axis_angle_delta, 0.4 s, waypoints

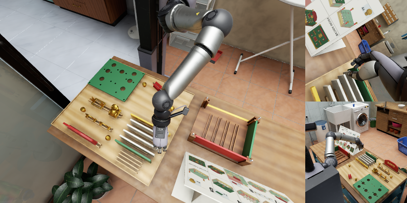R 265 -649 135, 1 0 -100, 34 -94 0, 16, tips 12 25 105, 20 53 106, 5 53 106, -9 34 55. Base. Camera 311 -789 748, -24 42 -88, 89 46 -3

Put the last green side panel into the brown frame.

position: -10.6 -6.6 -2.4; rotation: 0.00 0.01 -1.00 21.6; gripper: 1.6; thumb: 0.0 -0.1 0.0; index: 0.0 0.1 0.0; middle: 0.0 0.0 0.0; ring: 0.0 0.0 0.0
base: 0.0 0.0 0.0
